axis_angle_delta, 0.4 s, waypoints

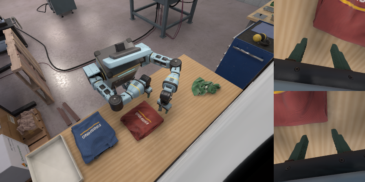R 338 86 156, 2 2 -100, -98 -21 -3, 56. L 554 112 158, 4 2 -100, -98 -22 -4, 56. Base. Camera 931 -373 1207, -51 32 -80, 56 83 -3

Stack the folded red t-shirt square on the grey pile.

right position: 0.1 0.0 -1.8; rotation: -0.05 -0.06 -1.00 26.0
left position: 0.5 -0.6 -2.0; rotation: -0.06 0.01 -1.00 25.9
